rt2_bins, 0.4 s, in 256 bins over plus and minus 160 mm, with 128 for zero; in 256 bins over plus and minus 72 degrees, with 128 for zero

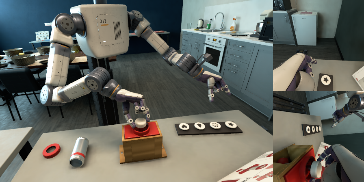R 550 -184 161, 60 -14 -79, 26 97 2, 29, tips 15 17 124, 15 77 125, 6 45 63, -10 42 57, -22 41 52. L 686 191 169, 58 -16 -80, -26 -97 0, 72, tips 15 12 123, 15 -106 124, 6 -43 74, -10 -40 66, -21 -39 60. Base. Camera 874 -459 509, -69 56 -46, 66 75 -6

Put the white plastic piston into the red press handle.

0 128 128 128 128 128 128 160 128 128 128 128 128 128 128 128 134 128 127 133 129 127 133 128 128 128 128 128 128 65 128 128 128 128 128 128 128 128 128 128 128 128 128 128 128 128 128 128
